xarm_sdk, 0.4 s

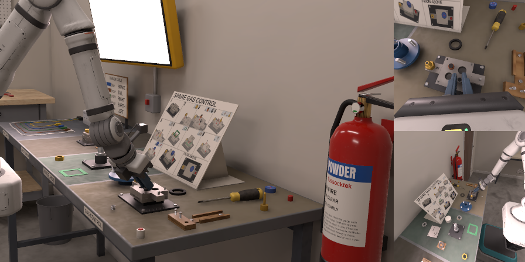R 481 -200 62, 61 22 -76, 33 -94 -1, 12. Camera -104 -1396 465, 52 83 -18, 85 -52 3
arm.set_servo_cartesian([480.6, -199.7, 61.5, -179.5, -40.5, 18.9])
arm.set_gripper_position(89)

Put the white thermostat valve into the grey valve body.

arm.set_servo_cartesian([480.2, -200.2, 60.9, -179.4, -39.8, 18.8])
arm.set_gripper_position(205)
